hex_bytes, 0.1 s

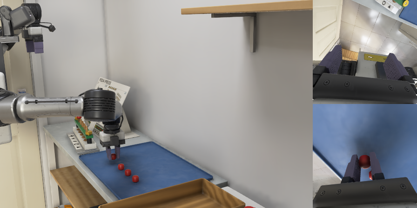R -198 556 1489, 0 100 0, 93 0 36, 24. L -562 128 1745, 0 100 0, 60 0 -80, 94. Base. Camera 596, -1 22 97, 100 3 0

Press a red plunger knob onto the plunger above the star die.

8E67D976B800800800FD0800800800800800800000800800800
